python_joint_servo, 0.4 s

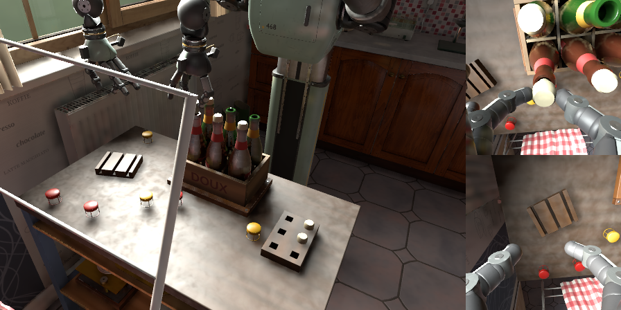R joints 127 51 -133 89 -76 25 32, 553 -402 269, 0 5 -100, -1 100 5, 45, tips 0 -32 145, 23 103 129, 0 31 146, -23 102 129. L joints 119 -9 -112 79 -68 34 78, 505 -111 282, -1 0 -100, 19 98 0, 21, tips 0 21 144, 23 -81 144, 0 -18 146, -23 -78 145. Torso joints 731. Base. Camera 1217 378 702, -73 -37 -57, -48 87 5
right.servo_j([2.211, 0.886, -2.317, 1.558, -1.325, 0.429, 0.567])
right.gripper.move(0.045)
right.move_thumb(0.000, -0.032, 0.145)
right.move_index(0.023, 0.103, 0.129)
right.move_middle(0.000, 0.031, 0.146)
right.move_ring(-0.023, 0.102, 0.129)
left.servo_j([2.079, -0.161, -1.961, 1.376, -1.192, 0.586, 1.360])
left.gripper.move(0.021)
left.move_thumb(0.000, 0.021, 0.144)
left.move_index(0.023, -0.081, 0.144)
left.move_middle(0.000, -0.018, 0.146)
left.move_ring(-0.023, -0.078, 0.145)
torso.move(0.731)
base.move(0.000, 0.000, 0.000)

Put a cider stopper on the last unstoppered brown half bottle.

right.servo_j([2.211, 0.886, -2.317, 1.560, -1.326, 0.429, 0.567])
right.gripper.move(0.046)
right.move_thumb(0.000, -0.033, 0.145)
right.move_index(0.023, 0.103, 0.128)
left.servo_j([2.054, -0.157, -1.965, 1.389, -1.177, 0.552, 1.372])
left.gripper.move(0.007)
left.move_thumb(0.000, 0.014, 0.142)
left.move_middle(0.000, -0.006, 0.141)
left.move_ring(-0.023, -0.079, 0.145)
